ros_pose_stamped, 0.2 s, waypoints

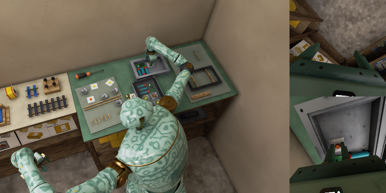R 482 -559 825, -1 -1 -100, -81 59 0, 20. L 525 440 880, -1 -1 -100, -1 100 -1, 110. Base. Camera -64 423 2138, 27 -46 -85, -82 -57 5
right_pose: {position: {x: 0.4818, y: -0.5591, z: 0.8252}, orientation: {x: 0.455, y: -0.891, z: 0.004, w: 0.005}}
right_gripper: {position: 0.0198}
left_pose: {position: {x: 0.5251, y: 0.4396, z: 0.8800}, orientation: {x: 0.004, y: -1.000, z: 0.005, w: 0.003}}
left_gripper: {position: 0.1100}
base: {forward: 0.0000, left: 0.0000, turn_left: 0.000}

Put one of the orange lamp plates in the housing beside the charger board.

right_pose: {position: {x: 0.4824, y: -0.5591, z: 0.8466}, orientation: {x: 0.455, y: -0.891, z: 0.004, w: 0.005}}
left_pose: {position: {x: 0.5252, y: 0.4397, z: 0.8798}, orientation: {x: 0.004, y: -1.000, z: 0.005, w: 0.003}}
base: {forward: -0.0001, left: 0.0000, turn_left: 0.000}
